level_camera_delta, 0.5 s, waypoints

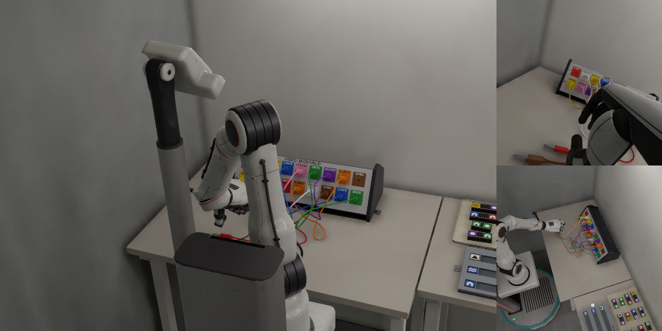R -140 1087 1595, -11 95 30, 51 -21 84, 13, tips 25 42 155, 25 91 157, 9 62 105, -14 57 94, -30 56 84. Base. Camera 1178, -3 50 87, 100 7 0

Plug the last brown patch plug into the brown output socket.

R455551476489470505499t500499500i499500499m500500500r500500500l500500500 B500500500
